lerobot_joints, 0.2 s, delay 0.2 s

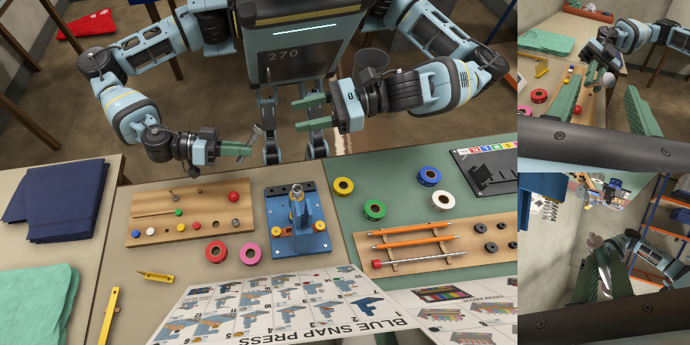R joints 104 74 -85 111 -14 44 61, 471 -197 206, 13 98 -17, -87 3 -50, 15. L joints 101 31 -66 107 -61 35 -37, 468 -72 292, -5 -99 -16, -100 5 0, 52. Torso joints 395. Base. Camera 876 -165 734, -54 -2 -84, 11 99 -9
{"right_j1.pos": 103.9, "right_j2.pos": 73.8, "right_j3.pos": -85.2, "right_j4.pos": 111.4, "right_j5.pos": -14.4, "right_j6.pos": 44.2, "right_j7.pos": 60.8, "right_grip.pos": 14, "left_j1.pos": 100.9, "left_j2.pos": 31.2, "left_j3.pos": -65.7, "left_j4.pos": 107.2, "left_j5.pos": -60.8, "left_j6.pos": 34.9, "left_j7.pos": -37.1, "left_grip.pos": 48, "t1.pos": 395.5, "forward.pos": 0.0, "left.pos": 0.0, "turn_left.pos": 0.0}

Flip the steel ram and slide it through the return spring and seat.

{"right_j1.pos": 110.3, "right_j2.pos": 68.9, "right_j3.pos": -90.8, "right_j4.pos": 112.5, "right_j5.pos": -8.5, "right_j6.pos": 42.4, "right_j7.pos": 85.4, "right_grip.pos": 7, "left_j1.pos": 100.9, "left_j2.pos": 31.2, "left_j3.pos": -65.7, "left_j4.pos": 107.3, "left_j5.pos": -60.9, "left_j6.pos": 34.8, "left_j7.pos": -37.0, "left_grip.pos": 48, "t1.pos": 395.6, "forward.pos": 0.0, "left.pos": 0.0, "turn_left.pos": 0.0}
